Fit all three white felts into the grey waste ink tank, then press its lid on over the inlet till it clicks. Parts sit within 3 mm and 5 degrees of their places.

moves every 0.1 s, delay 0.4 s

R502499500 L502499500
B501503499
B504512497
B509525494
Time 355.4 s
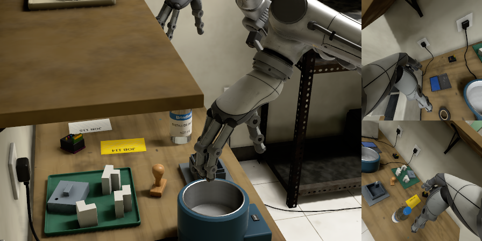C528 R500612586500600500419500441104t509490633i525612635m507613635r489613631e562620650 L518613436500600500581500559104t509510633i525388635m506387635r489387631e611578402

B513536491
B516546489
B519554487
B521559485
B522561485
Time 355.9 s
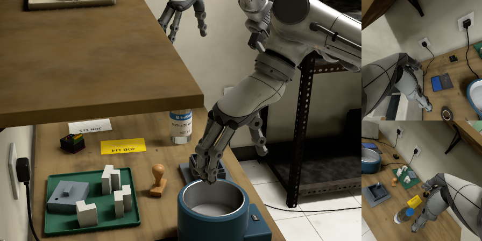C528 R503612579500600500418500443104t509490633i525612635m507613635r489613631e567620643 L519613429500600500582500557104t509510633i525388635m506387635r489387631e612578393

B521561485
B520558486
B519553487
B516544489
B512534492
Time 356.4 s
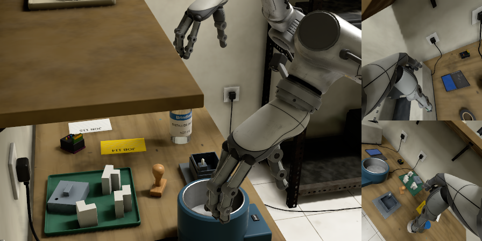C528 R515612555500600500415500447104t509490633i525612635m507613635r489613631e582620616 L523613405500600500585500553104t509510633i525388635m506387635r489387631e613578365

B507523495
B503511497
hold
hold
hold
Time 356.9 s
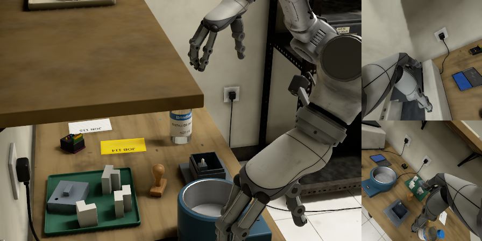C528 R522612538500600500413500450104t509490633i525612635m507613635r489613631e591620597 L525613387500600500587500550104t509510633i525388635m506387635r489387631e614578345

R501498497 L501500497
hold
hold
hold
hold
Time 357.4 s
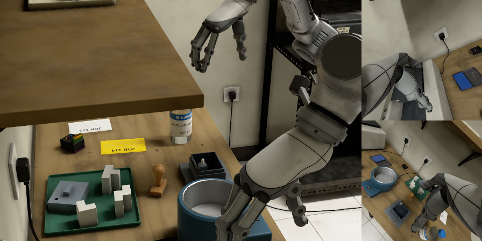C528 R522612539500600500413500450104t509490633i525612635m507613635r489613631e592620597 L525613388500600500587500550104t509510633i525388635m506387635r489387631e614578345

Rm500499500
Ri498500500m499487501r500493501
Ri495500500m498454486r499465497
Ri493500499m499442464r500435471 L502499499
Ri494500499m501451451r500441448
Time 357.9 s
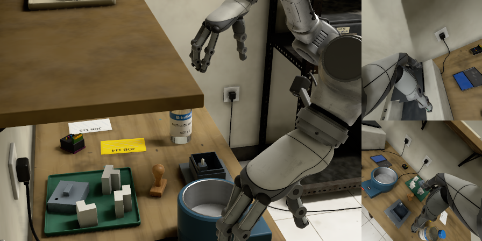C528 R523612539500600500413500450104t509490633i525612635m507613635r489613631e592620597 L525613388500600500587500550104t509510633i525388635m506387635r489387631e614578344

Rm502478462r502468445
Rm501494482r501493467
Ri499500500m501498492
Rm500500495r501500497
hold
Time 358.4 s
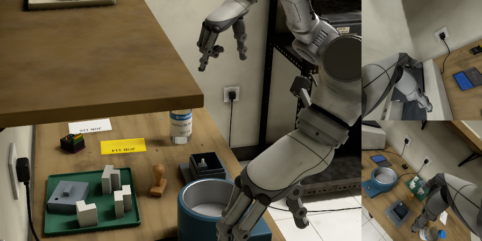C528 R523612539500600500413500450074t509490633i517612634m506548589r489544584e592620597 L525613388500600500587500550104t509510633i525388635m506387635r489387631e614578344

hold
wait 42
R500514498500501500500t501505501i500492502
R499531497500502500500t501508501i500488502
R498544498500503500500t502511501i500486501
R497550497500503501500t502511500i500489500
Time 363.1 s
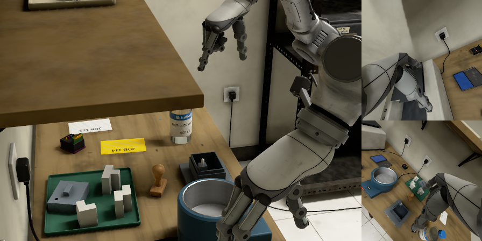C528 R523612539500600500413500450073t509490633i516612634m507547580r490544572e592620597 L525613388500600500587500550104t509510633i525388635m506387635r489387631e614578344

R495554495500503501500t502509500i500491500
R492553493500503501500t502509500i500491500
R485550489500503500500t502509500i500490500
R478545484500503500500t502510500i500497500
R469536479500503501500t501503500i500497500
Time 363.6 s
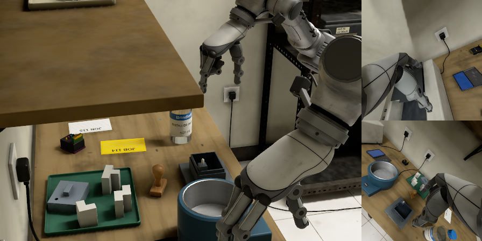C528 R521632538500600500411500454052t511503634i516596636m507547580r490544572e598633597 L525613388500600500587500550104t509510633i525388635m506387635r489387631e614578344

R462526475500504502500t501503500i500498500
R458516472500504502500
R456508470500503502500
R454503470499503502500t500502500
R454501470499504501500t500504499i500493499m500500499r500500499
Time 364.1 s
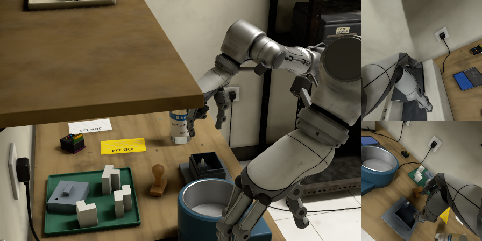C528 R509656530501600500409501459037t513514634i516587636m507547580r490544572e592636594 L525613388500600500587500550104t509510633i525388635m506387635r489387631e614578344

R454500470499504502500t500499500i500500499m500499500e455506465
R453500470500504502500t500499500i500501500e457513460
R453500470500503502500t500499500
R454499470500503502500t500501500
R455500469499504502500m500501500
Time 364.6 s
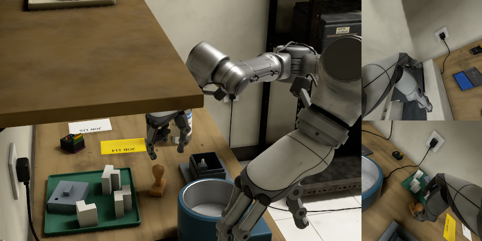C528 R485661514502600500406502465030t513518634i516581635m507547580r490544571e568632580 L525613388500600500587500550104t509510633i525388635m506387635r489387631e614578344

R455502469499504502500
R455508471500504502500
R459514473500503502500
R471520481500503502500
R484523489500503502500
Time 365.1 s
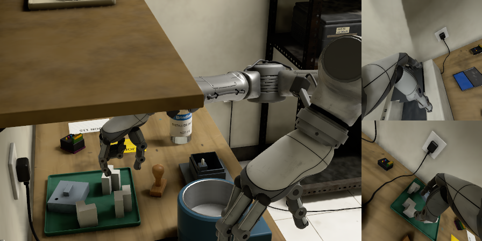C528 R460663498502600500404501470032t513517634i516584636m507547580r490544571e549638556 L525613388500600500587500550104t509510633i525388635m506387635r489387631e614577344

R494515496
hold
hold
hold
hold
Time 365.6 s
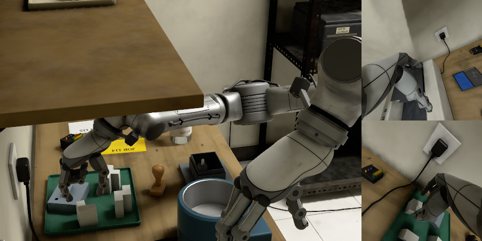C528 R444673487501600500403501475032t513517634i516584636m507547580r490544571e542641540 L525613388500600500587500550104t509510633i525388635m506387635r489387631e614577344

hold
R502498500
R503497500
hold
hold
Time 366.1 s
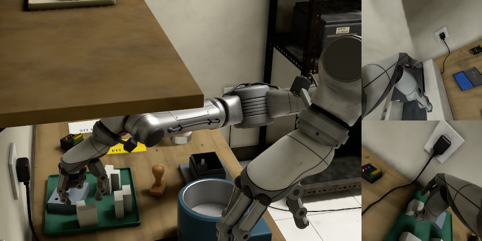C528 R443673487500600500403500476032t513517634i516584636m507547580r490544571e542642540 L525613388500600500587500550104t509510633i525388635m506387635r489387631e614577344

hold
R502503500501501500500
R503508501t500501500i500498500
R502511501500501500500
R502511500t500502500i500497500m500500498r500500499
R502507500i500499500m500499500r500500501
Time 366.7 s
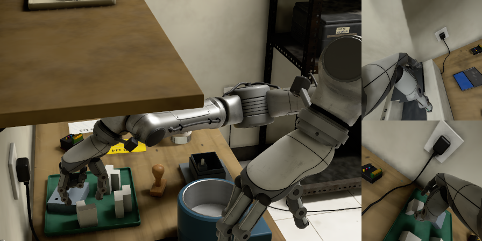C528 R444674488500600500403500476032t513517634i516584636m507547580r490544571e542642540 L525613388500600500587500550104t509510633i525388635m506387635r489387631e614577344

Rt500502500i500497500m500500499r499500500
Rt500501500i499500500m500500501r500500501
Ri500498500
Rt501503500i500495500
Rt501504500i500494500
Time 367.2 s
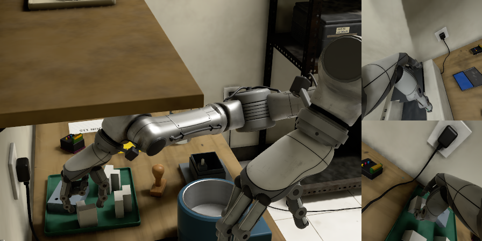C528 R444678488500600500403500477029t513519634i516581636m507547580r489544571e543644540 L525613388500600500587500550104t509510633i525388635m506387635r489387631e614577344

Rt501504500i500494500
Rt501504500i500494500
Rt500499500i500498500
Rt500502500i500497499m500500499r500500499
Rm500500498r500500498
Rt500505499i500496499m500500497r500500497
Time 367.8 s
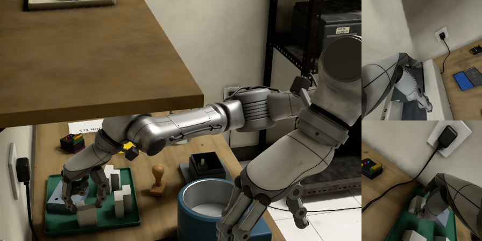C528 R444678488500600500403500477022t514523634i516575636m507547580r490544571e543644540 L525613388500600500587500550104t509510633i525388635m506387635r489387631e614577344

Rm500500497
Rr500500498
R501496500t500503500
R501484500
R502471500500501500500
R504464501500508501500
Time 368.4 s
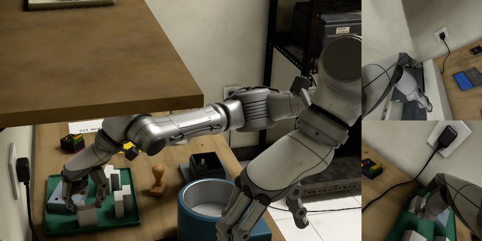C528 R444678488500600500403500477021t514523634i516575635m507547577r490544569e543644540 L525613388500600500587500550104t509510633i525388635m506387635r489387631e614577344

R507463503500515500500
R513466508500518500500
R518470512500518500500
R523475516501519500500
R525478518501519499500e503494510
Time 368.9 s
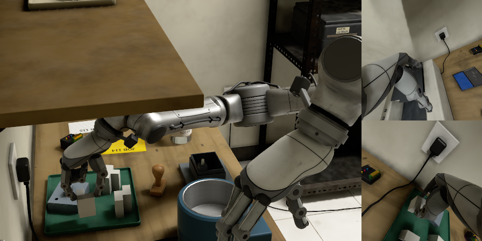C528 R445667489500600500401499484021t514524634i516574635m507547576r490544568e541640541 L525613388500600500587500550104t509510633i525388635m506387635r489387631e614577344

R527482519500519499500e504496511
R528483520500519499500e504497510
R528486521501519499500
R529487520501519499500
R530490521500519499500e505491514
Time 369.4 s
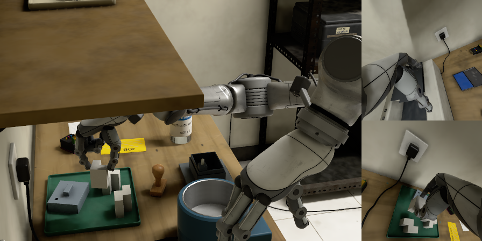C528 R455653496499600500402499518020t514524634i516574635m507547576r490544568e543637547 L525613388500600500587500550104t509510633i525388635m506387635r489387631e614577344

R530491522500519499500e507480522
R530493523501519499500e508476523
R530495522501519498500e509475522
R530497521500519498500e511468524
R530500522500519499500e513461525
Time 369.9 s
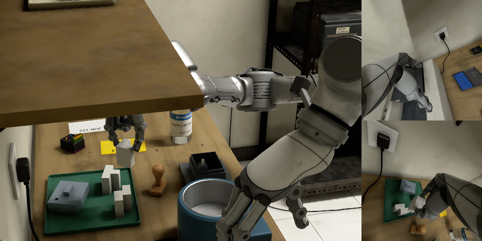C528 R469647507499600499414499551020t514524634i516574635m507547576r490544568e548633556 L525613388500600500587500550104t509510633i525388635m506387635r489387631e614578344

R531502523500519499500t499503500e515461523
R531503523500519499500e516464520
R530505522500519499500t499503499e515468516 Le498502501
R530508521500519499500e514473513
R529508521500519499500e513474510
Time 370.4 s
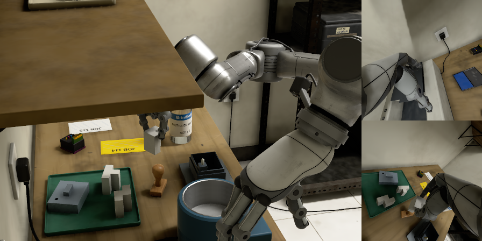C528 R484646519499600500436499577020t514524634i516574635m507547576r490544568e555616570 L525613388500600500587500550104t509510633i525388635m506387635r489387631e614578344

R529509521500519498500e514474510
R529512521499519499500e514474508
R527515520499519499500e511483506
R522519516500517499500e505495503
R515521510500515499500
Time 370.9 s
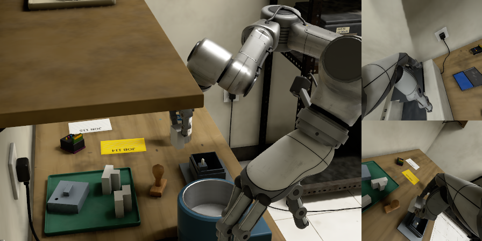C528 R499651530499600500466499594020t514524634i516574635m507547576r490544568e564599578 L525613388500600500587500550104t509510633i525388635m506387635r489387631e614578344

R508513505500509499500t499503500i500497500
hold
hold
hold
R503499501502496500500
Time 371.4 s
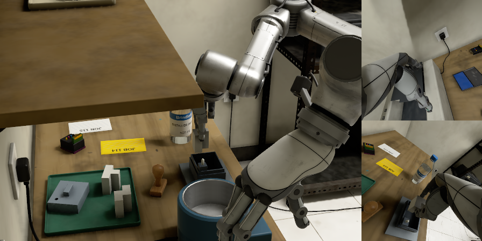C528 R510660539499600500495500600020t514524634i516574635m507547576r490544568e567595580 L525613388500600500587500550104t509510633i525388635m506387635r489387631e614578344

R504500503503493501500
R503500502502494501500t499503499
Rt499503499
Rt499502499
Rt499502500
